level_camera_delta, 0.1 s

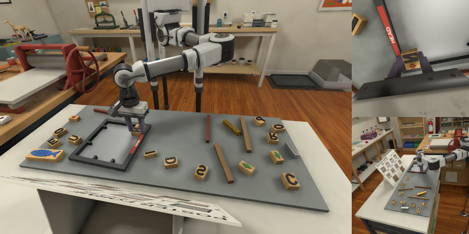R -175 424 508, 0 100 0, -97 0 25, 41. Base. Camera 469, -2 59 81, 100 4 0

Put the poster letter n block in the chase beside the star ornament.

R501502502500500500492
